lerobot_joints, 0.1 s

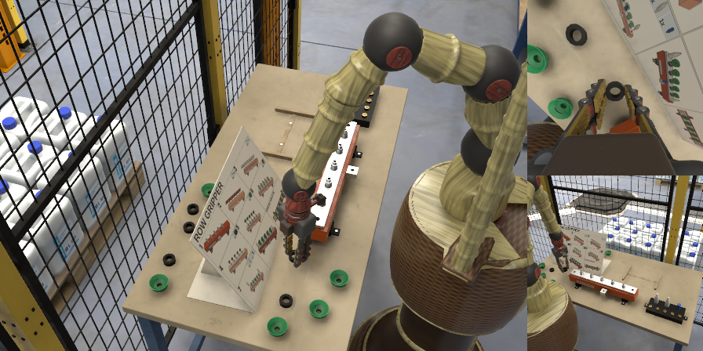R joints -42 15 41 105 -1 17 -38, 367 300 881, 2 1 -100, 99 -16 1, 33. Torso joints 303. Base. Camera -142 1054 2136, 44 -54 -72, -79 -61 -2
{"j1.pos": -41.7, "j2.pos": 15.4, "j3.pos": 41.0, "j4.pos": 105.0, "j5.pos": -0.6, "j6.pos": 17.3, "j7.pos": -38.3, "grip.pos": 25, "t1.pos": 303.2, "forward.pos": 0.0, "left.pos": 0.0, "turn_left.pos": 0.0}

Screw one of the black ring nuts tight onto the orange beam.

{"j1.pos": -40.2, "j2.pos": 10.4, "j3.pos": 38.7, "j4.pos": 108.0, "j5.pos": -0.3, "j6.pos": 22.0, "j7.pos": -47.6, "grip.pos": 17, "t1.pos": 303.3, "forward.pos": 0.0, "left.pos": 0.0, "turn_left.pos": 0.0}
